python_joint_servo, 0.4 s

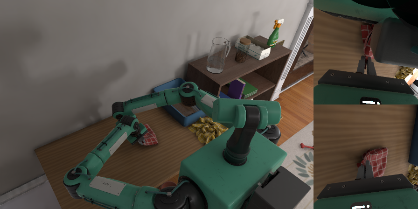R joints 90 -3 -111 56 89 -91 -121, 683 -4 61, 0 -38 -93, 0 -93 38, 3. L joints 71 28 -83 98 82 -70 67, 572 5 61, 0 -38 -93, 0 -93 38, 7. Torso joints 655. Base. Camera -177 554 1158, 57 -49 -66, -62 -78 4
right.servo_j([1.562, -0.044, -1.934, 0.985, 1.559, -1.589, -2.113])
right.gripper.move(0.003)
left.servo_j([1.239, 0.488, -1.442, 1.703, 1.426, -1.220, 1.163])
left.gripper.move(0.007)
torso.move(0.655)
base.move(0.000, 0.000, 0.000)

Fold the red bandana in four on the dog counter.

right.servo_j([1.514, -0.110, -1.939, 0.898, 1.541, -1.575, -2.121])
right.gripper.move(0.000)
left.servo_j([1.201, 0.534, -1.449, 1.710, 1.411, -1.192, 1.121])
left.gripper.move(0.004)
